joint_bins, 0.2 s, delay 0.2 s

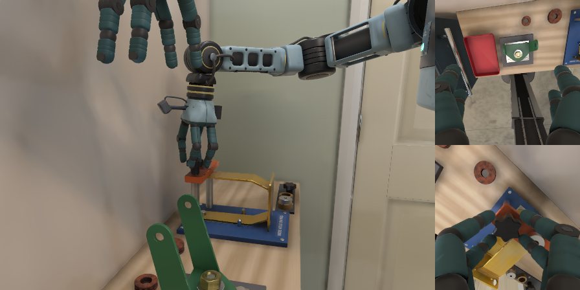R joints 72 39 -79 92 -105 85 -86, 522 -155 177, 7 5 -100, 74 -67 2, 30, tips 18 -23 131, 19 23 131, -19 23 131, -19 -23 131. L joints 111 43 -91 107 -71 98 -25, 428 142 379, 0 0 -100, 0 -100 0, 112, tips 19 66 131, 19 -66 131, -19 -66 131, -19 66 131. Torso joints 831. Base. Camera 227 471 349, 35 -91 -20, -93 -36 1

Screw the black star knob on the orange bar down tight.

131 125 125 122 133 129 61 52 128 132 128 128 124 128 128 124 128 128 132 128 128 128 128 128 128 128 128 255 128 128 128 128 128 128 128 128 128 128 128 128 128 128 128 128
